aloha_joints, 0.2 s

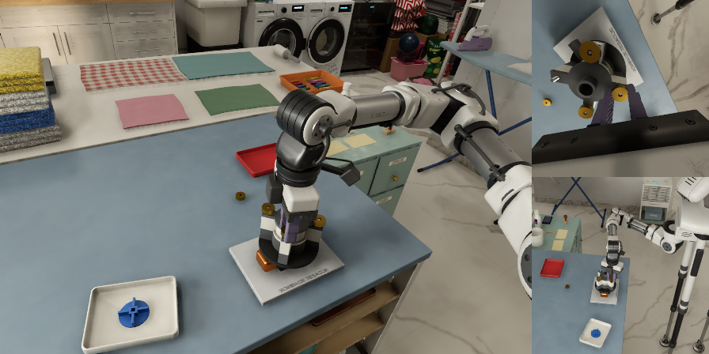R joints 29 94 -77 127 -79 98 -154, 548 215 142, 0 0 -100, -96 28 0, 23. Torso joints 677. Base. Camera 189 476 582, 70 -40 -60, -45 -89 7
[0.501, 1.644, -1.350, 2.214, -1.379, 1.702, -2.696, 0.21, 0.677, 0.000, 0.000, 0.000]

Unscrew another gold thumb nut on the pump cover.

[0.496, 1.643, -1.351, 2.210, -1.374, 1.709, -2.725, 0.35, 0.677, 0.000, 0.000, 0.000]
